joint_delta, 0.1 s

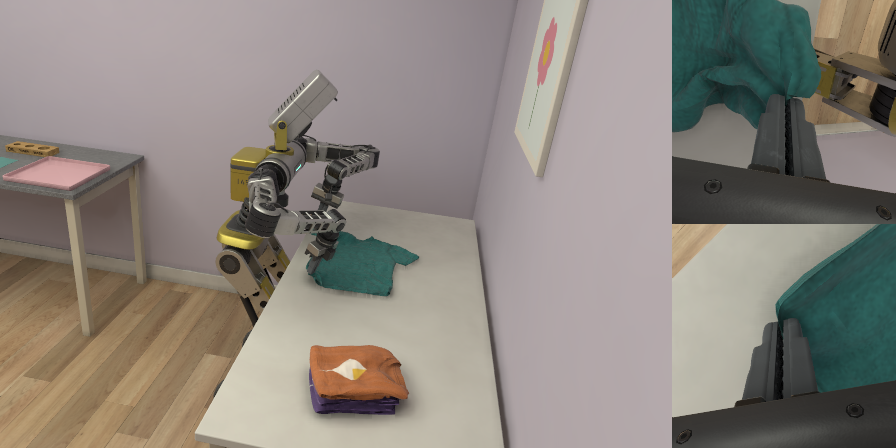R joints 103 77 -119 133 -82 83 -100, 241 -272 831, -31 7 -95, 43 90 -7, 3. L joints 87 18 -86 129 -76 91 15, 202 27 895, -26 5 -96, -96 12 26, 2. Torso joints 337. Base. Camera 530 -1844 1735, -13 90 -41, 98 18 8

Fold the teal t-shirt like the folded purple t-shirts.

R503483513479518511437499 L513513520456533522470499 B500500500
